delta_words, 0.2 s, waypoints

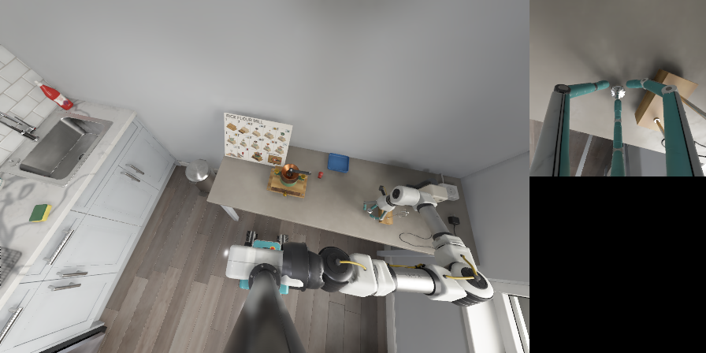R 621 1054 246, 0 100 0, 92 0 -40, 39, tips 0 -26 199, 23 13 199, -23 13 199. Base. Camera 1076, -1 91 41, 100 1 0

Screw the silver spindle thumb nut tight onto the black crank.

R down 2 near 1 cw 1 close 16t500510500i491495500m509495500 B500500500
